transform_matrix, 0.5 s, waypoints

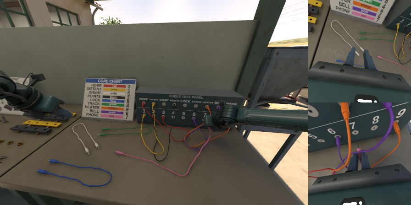R 638 -235 89, 66 -2 -75, -1 -100 2, 11. L 446 411 231, 61 -2 -79, -1 -100 1, 26. Base. Camera 121 11 465, 90 11 -43, 12 -99 0
right matrix: 0.750 -0.013 0.662 0.638 0.001 -1.000 -0.020 -0.235 0.662 0.015 -0.750 0.089; gripper: 0.011
left matrix: 0.794 -0.007 0.608 0.446 0.003 -1.000 -0.016 0.411 0.608 0.015 -0.794 0.231; gripper: 0.026
base: 0.000 0.000 0.000

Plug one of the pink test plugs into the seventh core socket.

right matrix: 0.749 -0.013 0.663 0.656 0.001 -1.000 -0.020 -0.233 0.663 0.015 -0.748 0.085; gripper: 0.000
left matrix: 0.785 -0.004 0.619 0.445 0.001 -1.000 -0.009 0.411 0.619 0.008 -0.785 0.232
